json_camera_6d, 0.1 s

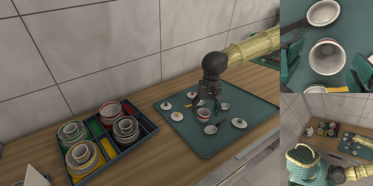R 294 77 662, 11 80 59, -97 -5 25, 78. Base. Camera 559, -11 -80 -59
{"arm": {"position": [0.294, 0.077, 0.662], "rotation": [-0.227, 0.600, -0.767, -0.968, -0.051, 0.247], "gripper": 0.078}, "base": [0.000, 0.000, 0.000]}

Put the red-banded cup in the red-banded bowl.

{"arm": {"position": [0.294, 0.081, 0.665], "rotation": [-0.227, 0.600, -0.767, -0.968, -0.053, 0.246], "gripper": 0.078}, "base": [0.000, 0.000, 0.001]}
